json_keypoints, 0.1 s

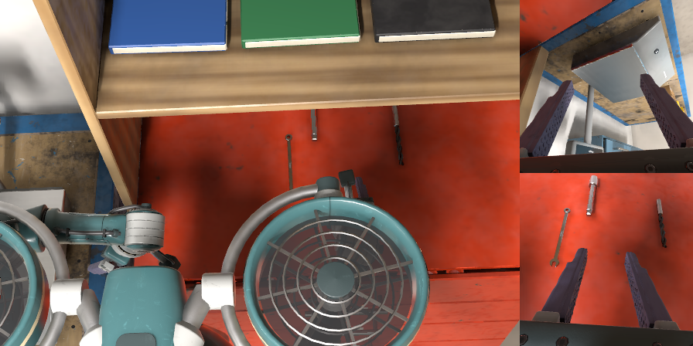R 435 -299 109, 79 0 -62, 0 -100 0, 45. L 331 128 111, 27 46 -85, -90 43 -5, 80. Camera -237 -190 1409, 48 3 -88, -3 -100 -5
{"right": {"points": [340.9, -299.9, 182.8, 435.1, -267.0, 108.6, 435.3, -332.0, 108.6]}, "left": {"points": [298.6, 72.7, 213.0, 286.0, 149.3, 108.7, 376.0, 106.1, 114.0]}}

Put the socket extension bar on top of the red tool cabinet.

{"right": {"points": [341.8, -300.3, 182.6, 435.9, -267.2, 108.4, 436.3, -332.2, 108.4]}, "left": {"points": [298.6, 72.7, 196.1, 285.9, 149.3, 91.8, 376.0, 106.1, 97.1]}}
